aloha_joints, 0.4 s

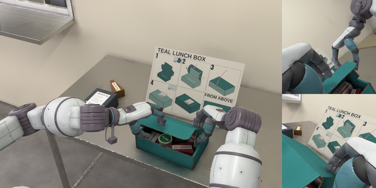R joints 72 65 -5 91 98 -80 -5, 729 -500 151, -1 41 -91, 92 36 15, 50, tips 23 23 153, 30 93 154, 6 94 155. L joints 112 1 -67 113 24 -83 60, 630 -352 210, 37 -33 -87, -70 51 -50, 50, tips 21 -22 153, 30 -93 155, 5 -93 155. Torso joints 273. Base. Camera -169 -669 1023, 73 33 -61, 38 -93 -5
[1.948, 0.015, -1.165, 1.974, 0.426, -1.455, 1.047, 0.42, 0.021, -0.022, 0.153, 0.030, -0.093, 0.155, 0.005, -0.093, 0.155, 1.252, 1.139, -0.092, 1.597, 1.715, -1.401, -0.091, 0.42, 0.023, 0.023, 0.153, 0.030, 0.093, 0.154, 0.006, 0.094, 0.155, 0.273, 0.000, 0.000, 0.000]

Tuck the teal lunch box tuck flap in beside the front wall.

[2.161, -0.117, -1.352, 1.798, 0.548, -1.424, 1.242, 0.42, 0.022, -0.023, 0.153, 0.030, -0.093, 0.155, 0.005, -0.093, 0.155, 1.451, 1.090, -0.236, 1.480, 1.706, -1.594, -0.061, 0.41, 0.021, 0.023, 0.153, 0.030, 0.091, 0.154, 0.006, 0.093, 0.155, 0.272, 0.000, 0.000, 0.000]
